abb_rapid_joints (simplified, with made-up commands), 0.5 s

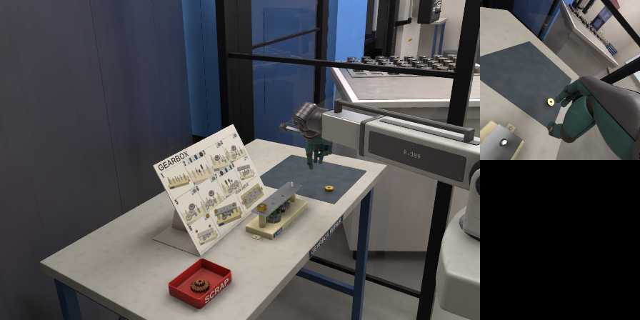R joints 19 88 129 -35 -77 74, 640 -310 152, -1 1 -100, 3 -100 -1, 40, tips 15 20 122, 24 75 123, 6 75 123, -9 31 79, -18 32 70. Torso joints 711. Base. Camera 22 999 778, 53 -75 -39, -82 -57 -3
MoveAbsJ [19.3,88.2,128.6,-35.0,-76.5,73.7], v10, fine, tool0;
g_MoveTo 40.4;
Set_thumb [14.6,19.8,122.3];
Set_index [23.8,75.1,123.0];
Set_middle [5.8,75.4,122.5];
Set_ring [-8.7,31.4,78.6];
Set_little [-17.9,32.1,70.1];
Set_torso [711.3];
Set_base [0.0,0.0,0.0];

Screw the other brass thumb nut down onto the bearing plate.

MoveAbsJ [30.2,83.8,130.0,-27.9,-57.3,50.4], v300, fine, tool0;
g_MoveTo 40.3;
Set_middle [5.8,75.3,122.5];
Set_ring [-8.7,31.2,78.0];
Set_little [-17.7,32.7,70.1];
